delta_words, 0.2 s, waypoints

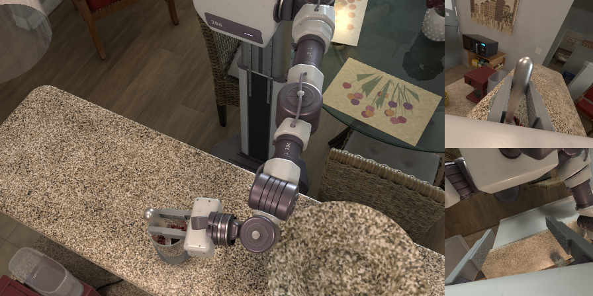R -121 690 949, 19 98 -2, 85 -18 -50, 104. L -193 912 389, -97 14 19, 19 -3 98, 26. Camera 1058, -4 85 52, 100 5 0

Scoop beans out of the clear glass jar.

R right 0 L right 1 down 1 tipright 1 close 26
